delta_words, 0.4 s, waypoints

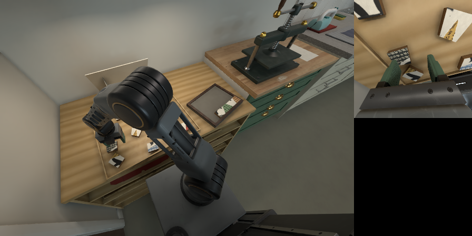R -299 602 300, 1 100 0, 96 -1 29, 63. Base. Head -27 54. Camera 666, 0 81 59, 100 0 0

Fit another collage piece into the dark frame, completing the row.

R left 33 down 13 near 11 ccw 4 tipleft 1
